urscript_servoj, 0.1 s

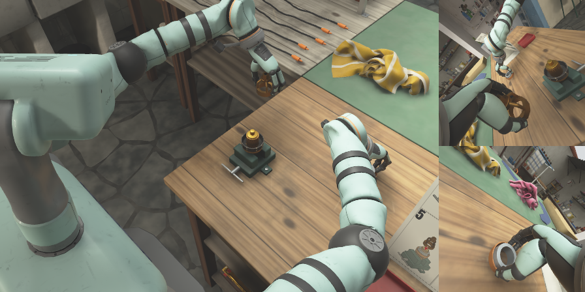R joints 77 26 -65 56 63 -90 107, 681 -141 29, 0 0 -100, 85 -52 0, 44, tips 12 10 105, 18 67 105, 3 66 105. L joints 82 40 -51 47 -103 95 88, 638 159 149, 0 0 -100, -12 99 0, 38, tips 13 -14 104, 19 -66 105, 3 -64 105. Torso joints 230. Base. Camera 62 -325 839, 40 48 -78, 72 -69 -6
servoj([1.3450, 0.4603, -1.1288, 0.9697, 1.0971, -1.5658, 1.8754]) # right
rq_move(115) # right
set_thumb([0.012, 0.010, 0.105]) # right
set_index([0.018, 0.067, 0.105]) # right
set_middle([0.003, 0.066, 0.105]) # right
servoj([1.4297, 0.6918, -0.8854, 0.8221, -1.8010, 1.6563, 1.5337]) # left
rq_move(136) # left
set_thumb([0.013, -0.014, 0.104]) # left
set_index([0.019, -0.066, 0.105]) # left
set_middle([0.003, -0.064, 0.105]) # left
set_torso([0.230])
set_base([0.000, 0.000, 0.0000])

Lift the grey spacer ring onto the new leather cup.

servoj([1.3610, 0.4942, -1.0979, 1.0424, 1.1399, -1.6439, 1.9052]) # right
rq_move(54) # right
set_thumb([0.013, 0.000, 0.105]) # right
set_index([0.018, 0.079, 0.105]) # right
set_middle([0.003, 0.080, 0.105]) # right
servoj([1.4284, 0.6962, -0.8840, 0.8320, -1.8013, 1.6557, 1.5394]) # left
rq_move(183) # left
set_thumb([0.016, -0.043, 0.095]) # left
set_index([0.017, -0.046, 0.100]) # left
set_middle([0.004, -0.054, 0.102]) # left
set_base([0.000, 0.000, 0.0003])
